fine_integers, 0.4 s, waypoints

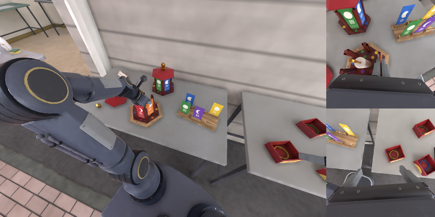R 408 -328 279, 46 21 -86, 41 -91 0, 110. L 379 365 158, 53 -15 -84, -27 -96 0, 2. Camera 34 42 674, 53 34 -78, 55 -84 0
40764,-32757,27916,-28672,-6159,-7730,11000,37875,36538,15755,29129,-3995,8678,206

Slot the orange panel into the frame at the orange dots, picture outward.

40788,-32763,27902,-28683,-6160,-7714,11000,37956,36438,13082,29154,-3995,8660,8
